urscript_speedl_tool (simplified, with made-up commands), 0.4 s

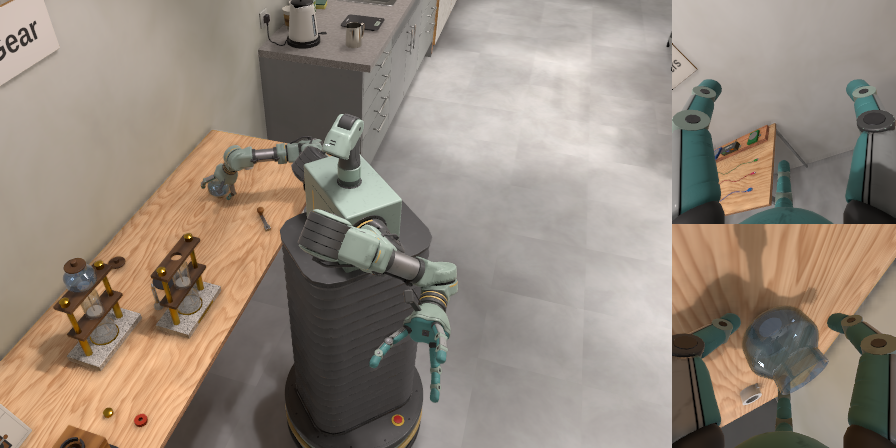R -492 1443 1880, -45 82 36, -63 -58 52, 107, tips 0 -62 146, 53 31 146, -53 31 147. L 142 955 653, -30 7 -95, -95 0 30, 142, tips 0 82 147, 71 -41 147, -71 -41 147. Base. Camera 1500, -1 66 75, 100 1 0

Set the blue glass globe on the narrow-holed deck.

right: speedl(in_tool([0.000, 0.000, 0.000, 0.00, 0.00, 0.00]), a=5)
right: rq_move(84)
right: set_thumb([0.000, 0.017, 0.000])
right: set_index([-0.012, -0.006, 0.000])
right: set_middle([0.011, -0.007, 0.000])
left: speedl(in_tool([0.000, 0.000, 0.000, 0.00, 0.00, 0.00]), a=5)
left: rq_move(0)
left: set_thumb([0.000, 0.000, 0.000])
left: set_index([0.000, 0.000, 0.000])
left: set_middle([0.000, 0.000, 0.000])
set_base([0.000, 0.000, 0.000])
